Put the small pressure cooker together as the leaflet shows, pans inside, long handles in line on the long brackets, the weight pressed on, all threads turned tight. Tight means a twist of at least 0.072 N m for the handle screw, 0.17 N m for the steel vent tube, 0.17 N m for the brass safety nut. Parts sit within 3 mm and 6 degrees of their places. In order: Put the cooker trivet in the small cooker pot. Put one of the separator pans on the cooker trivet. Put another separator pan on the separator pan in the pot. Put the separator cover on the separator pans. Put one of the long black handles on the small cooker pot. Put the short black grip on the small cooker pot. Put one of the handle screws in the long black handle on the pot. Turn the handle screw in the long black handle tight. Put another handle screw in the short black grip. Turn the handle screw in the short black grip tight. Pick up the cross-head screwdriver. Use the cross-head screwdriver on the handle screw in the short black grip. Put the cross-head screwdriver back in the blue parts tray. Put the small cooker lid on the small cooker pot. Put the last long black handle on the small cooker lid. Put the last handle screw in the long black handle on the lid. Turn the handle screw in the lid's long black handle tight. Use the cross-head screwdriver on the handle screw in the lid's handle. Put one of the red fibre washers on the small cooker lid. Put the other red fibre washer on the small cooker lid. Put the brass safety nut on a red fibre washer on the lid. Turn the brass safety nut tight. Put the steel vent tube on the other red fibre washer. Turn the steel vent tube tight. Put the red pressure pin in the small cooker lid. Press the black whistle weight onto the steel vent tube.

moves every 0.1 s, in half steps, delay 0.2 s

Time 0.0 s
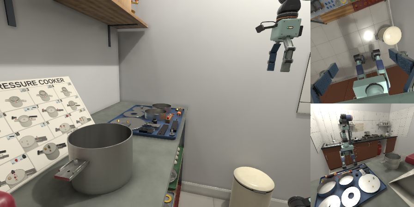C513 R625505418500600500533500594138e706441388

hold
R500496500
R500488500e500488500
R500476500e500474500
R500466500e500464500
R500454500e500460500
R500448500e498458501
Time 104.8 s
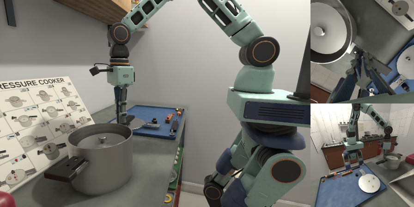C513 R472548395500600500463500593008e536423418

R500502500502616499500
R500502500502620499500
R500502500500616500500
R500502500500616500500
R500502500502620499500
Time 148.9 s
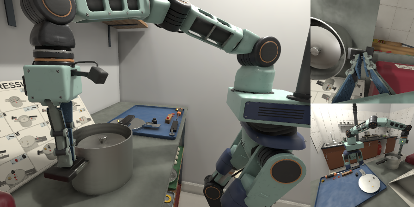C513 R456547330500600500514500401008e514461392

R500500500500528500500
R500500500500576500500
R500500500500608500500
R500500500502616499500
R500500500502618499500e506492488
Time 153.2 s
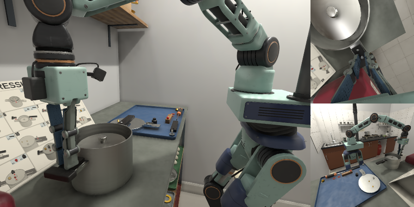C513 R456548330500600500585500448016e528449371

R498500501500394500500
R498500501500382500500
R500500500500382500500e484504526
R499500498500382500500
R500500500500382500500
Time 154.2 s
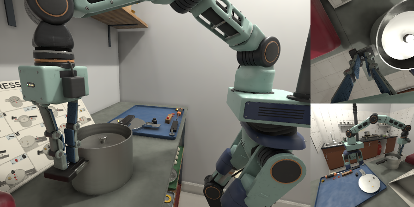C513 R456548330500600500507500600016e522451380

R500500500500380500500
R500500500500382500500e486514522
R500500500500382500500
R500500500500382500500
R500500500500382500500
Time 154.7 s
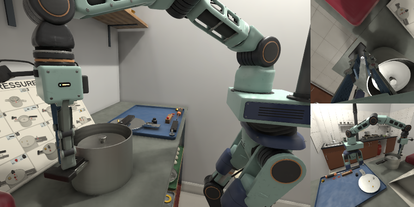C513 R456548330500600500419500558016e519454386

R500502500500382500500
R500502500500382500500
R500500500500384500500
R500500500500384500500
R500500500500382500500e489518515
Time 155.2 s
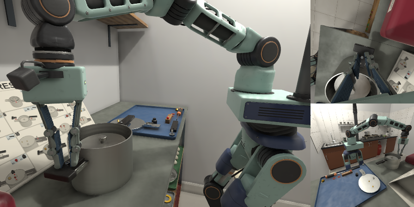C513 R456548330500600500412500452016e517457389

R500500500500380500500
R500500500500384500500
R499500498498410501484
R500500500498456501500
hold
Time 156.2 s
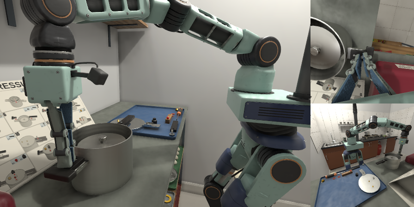C513 R456548330500600500514500401008e514461393

R500500500500606500500
R500500500500616500500
R500500500500618500500e504490492
R500500500502618499500
R499500498500618500500
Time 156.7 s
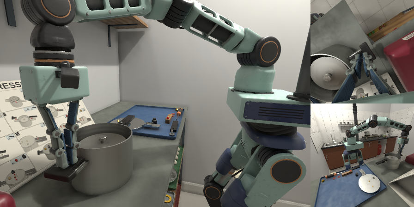C513 R456548330500600500428500430008e516458390

R499500498500616500500
R499500498500618500500
R499500498500620500500
R499500498500618500500
R499500498500618500500
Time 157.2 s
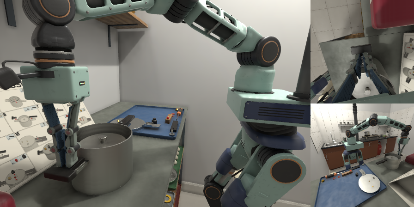C513 R456548330500600500410500544008e519454386

R499500498500618500500e507494485
R499500498500616500500
R497500499500618500500
R497500499500618500500
R497500499500620500500
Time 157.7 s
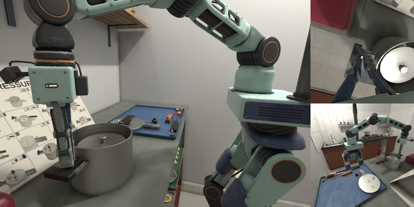C513 R456548330500600500490500600008e521452381

R497500499501620502500
R498500501501618502500
R500500500500618500500
R500500500500620500500
R500500500502620499500e509500484
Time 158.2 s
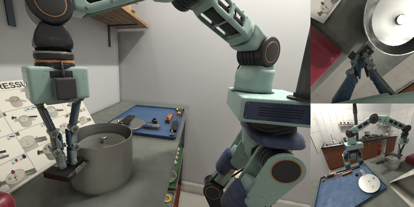C513 R456548330500600499591500542008e525450376

R501500502502618499500
R501500502500618500500
R501500502501590502500
R501500502503542501500
R501500502502510499500
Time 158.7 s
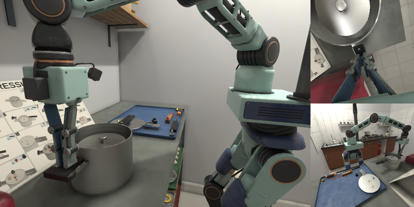C513 R456548330500600500586500449008e528449371

hold
R501500502500500500500
hold
R501500502500500500510
R501500502500500500508
hold
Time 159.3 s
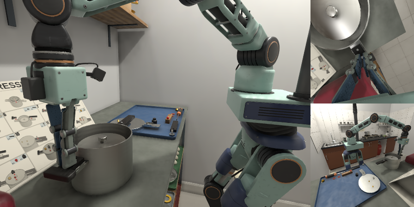C513 R456548330500600500585500447008e528449371

hold
R500500500500472500500
R500500500500424500500
R500500500500392500500
R500500500500384500500
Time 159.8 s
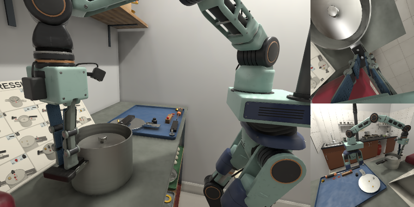C513 R456548330500600500592500462016e527449372

R500500500500384500500
R500500500500382500500
R499500498500382500500
R500500500500382500500e484508523
R500500500500384500500
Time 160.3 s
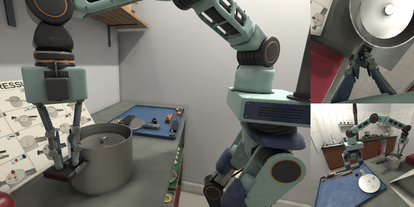C513 R456548330500600500575500566016e524450377

R500500500500384500500
R500500500500382500500
R500500500500382500500
R500500500500382500500
R502500499500380500500
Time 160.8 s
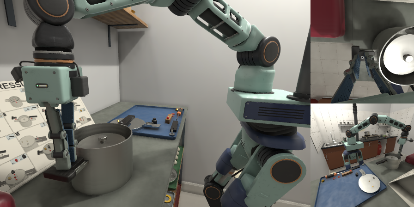C513 R456548330500600500474500596016e521452383

R500500500500382500500
R500500500500384500500e486516519
R500500500500380500500
R500500500500382500500
R500500500500384500500
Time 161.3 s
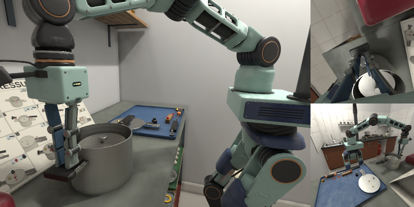C513 R456548330500600500401500517016e518456387

R500500500500382500500
R500500500500382500500
R500502500500384500500
R499500498500384500500e490518514
R500500500500384500500
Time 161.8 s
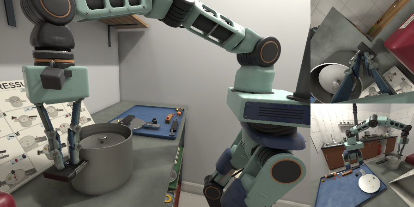C513 R456548330500600500452500412016e516459390

R500502500500408500484
R500500500500456500500
hold
hold
R500500500
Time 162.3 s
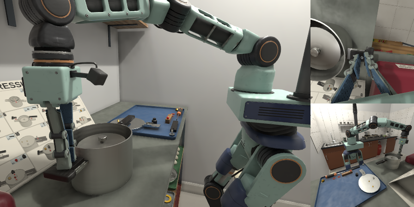C513 R456548330500600501514501401008e514461392

hold
R500500500500526500500
R500500500500574500500
R500500500500608500500
R500500500500616500500
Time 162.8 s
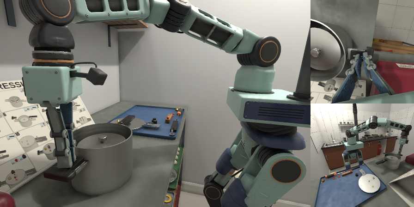C513 R456548330500600500497500400008e515460392

R500500500500618500500
R500500500500618500500e505490489
R500500500502618499500
R500500500502618499500
R500500500500620500500
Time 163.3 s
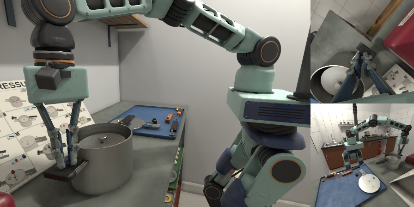C513 R456548330500600500410500457008e517457389

R500500500500618500500
R500500500502620499500
R500500500502620499500e507494485
R500500500500618500500
R500500500500616500500
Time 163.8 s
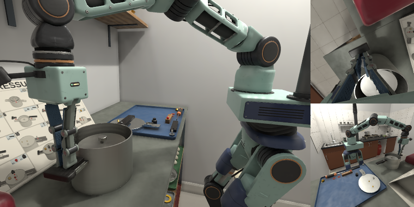C513 R456548330500600500423500564008e519454384

R500500500502618499500
R500500500500618500500
R500500500500616500500
R500500500500616500500
R500500500502618499500
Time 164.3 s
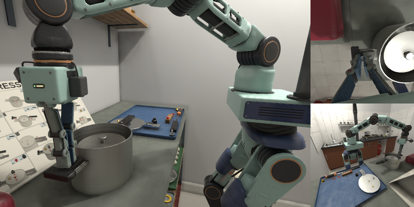C513 R456548330500600499535500594008e522451380

R500500500501618502500
R500500500501618502500e511494485
R500500500500618500500
R500500500500618500500
R499500498500618500500
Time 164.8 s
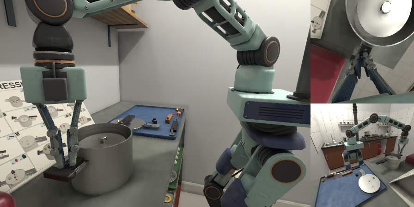C513 R456548330500600500598500521008e526450375

R499500498500590500500
R499500498500544500500
hold
R499500498500500500500
R499500498500500500500
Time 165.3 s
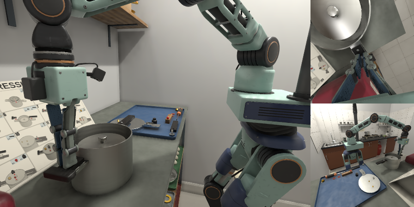C513 R456548330500600500585500447008e528450371

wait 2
R499500498500500500510
R499500498500500500508
R500500500
hold
R499500503500472500500
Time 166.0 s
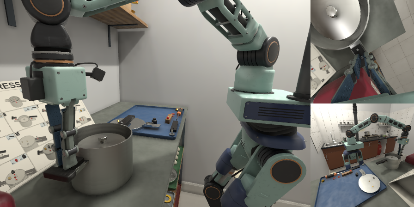C513 R456548330500600500585500447016e528450371

R500500500500424500500
R500500500500392500500
R500498500500384500500
R498498501500380500500
R500500500500382500500
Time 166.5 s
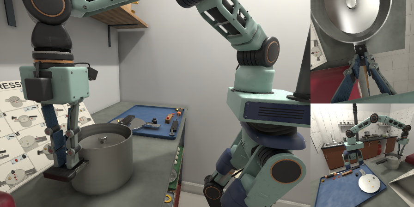C513 R456548330500600500600500504016e526450374

R500500500500382500500e484506526
R500500500500382500500
R500500500499382498500
R502502499499384498500
R500500500500384500500
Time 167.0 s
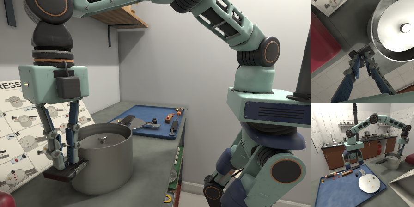C513 R456548330500600500528500596016e522452380

R500500500500384500500
R500500500500382500500
R500500500500382500500
R501500502500382500500
R500500500500384500500
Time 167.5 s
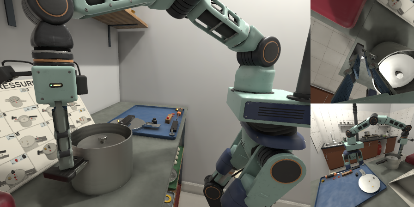C513 R456548330500600500434500575016e520454384

R500500500500384500500e488516521
R500500500500380500500
R498502501500380500500
R500500500500382500500
R500502500500384500500
